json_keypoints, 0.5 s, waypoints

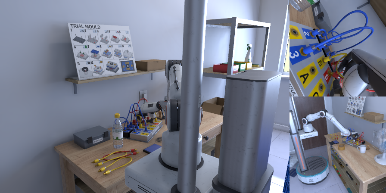R 699 -481 58, 49 -26 -83, 76 60 26, 16, tips 24 40 155, 24 93 157, 9 61 105, -14 57 94, -30 56 84. Base. Camera -335 634 641, 66 -71 -25, -74 -68 0
{"arm": {"points": [640.2, -450.3, 158.6, 684.9, -491.7, 53.6, 712.6, -470.0, 63.1], "thumb": [24.2, 39.6, 154.5], "index": [24.1, 93.5, 156.8], "middle": [9.3, 61.2, 105.1], "ring": [-14.0, 57.0, 93.9], "little": [-30.3, 55.9, 84.4]}, "base": [0.0, 0.0, 0.000]}

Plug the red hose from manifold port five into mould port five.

{"arm": {"points": [644.5, -458.0, 155.0, 687.6, -488.3, 46.2, 709.4, -471.7, 54.0], "thumb": [24.2, 44.6, 154.5], "index": [25.1, 87.3, 156.1], "middle": [9.3, 61.3, 105.3], "ring": [-14.2, 57.6, 93.1], "little": [-29.9, 56.0, 84.4]}}
